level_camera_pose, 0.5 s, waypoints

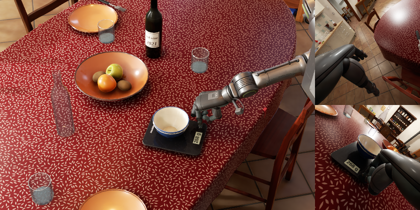R 181 1447 1380, -14 99 2, -98 -14 10, 0, tips 25 52 96, 21 57 148, 7 52 88, -12 48 78, -26 46 71. L -48 1218 537, 0 100 0, 97 0 24, 114, tips 18 13 147, 25 -124 148, 5 -124 149, -15 -125 145, -33 -123 122. Camera 1482, 1 70 72, 100 -1 0
R545862595486599502402486510000t500500500i500500500m500500500r500500500l500500500 L488805384500600500597500524114t500500500i500500500m500500500r500500500l500500500

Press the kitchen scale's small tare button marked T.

R545849595486599501401486510000i499501500r500500501
